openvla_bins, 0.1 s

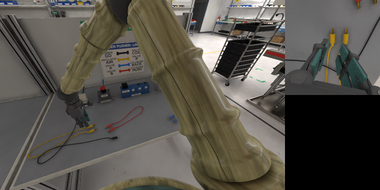R -355 165 656, 0 78 63, 24 61 -75, 28. Base. Camera 1427, 0 -78 -63

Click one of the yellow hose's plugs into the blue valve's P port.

128 129 129 128 122 123 64 128 128 128
